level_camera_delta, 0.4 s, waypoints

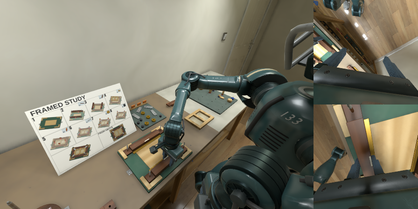R 92 593 394, 2 100 2, -67 0 74, 33. L 131 375 92, 0 100 0, -11 0 -99, 110. Base. Camera 1432, 4 57 82, 100 -6 0

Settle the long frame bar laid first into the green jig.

R501501497498500503488 L500500500 B500500500
